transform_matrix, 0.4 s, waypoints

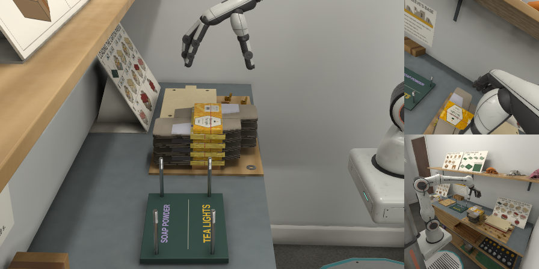R 576 -72 302, 4 13 -99, 100 0 4, 136, tips 21 -17 175, 30 150 176, 6 150 177, -18 151 172, -40 148 145. Base. Camera 622 1372 759, 0 -91 -42, -100 0 1
matrix: -0.001 0.999 0.039 0.576 0.992 -0.004 0.126 -0.072 0.126 0.039 -0.991 0.302; gripper: 0.136; thumb: 0.021 -0.017 0.175; index: 0.030 0.150 0.176; middle: 0.006 0.150 0.177; ring: -0.018 0.151 0.172; little: -0.040 0.148 0.145
base: 0.000 0.000 0.000

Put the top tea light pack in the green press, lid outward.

matrix: -0.001 0.999 0.041 0.575 0.992 -0.004 0.126 -0.072 0.126 0.041 -0.991 0.202; thumb: 0.021 -0.016 0.175
